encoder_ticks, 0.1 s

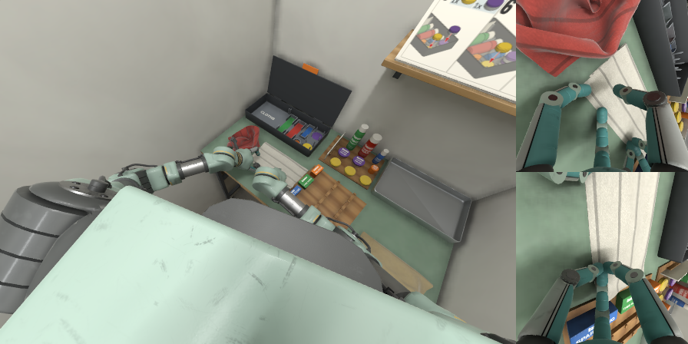R joints 28 -5 -68 80 26 -107 152, 465 78 818, 54 -10 -84, 52 -75 42, 0, tips 0 -5 147, 7 5 148, -8 5 147. L joints 19 41 -49 99 33 -50 -135, 518 219 823, 63 -23 -74, 69 -26 67, 38, tips 0 27 147, 24 -13 147, -24 -13 147. Torso joints 509. Base. Head 22 60. Camera 86 28 1526, 46 19 -87, 38 -93 0
2370,1988,1272,2954,2342,833,3775,0,0,-5,147,7,5,148,-8,5,147,2262,2516,1487,3170,2421,1476,516,38,0,27,147,24,-13,147,-24,-13,147,509,0,0,2048,2299,2731

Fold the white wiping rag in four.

2378,1991,1272,2942,2344,848,3768,5,0,14,136,-15,-9,131,14,-8,131,2270,2509,1483,3158,2425,1478,512,39,0,28,147,24,-14,147,-24,-14,147,509,0,0,2048,2298,2731
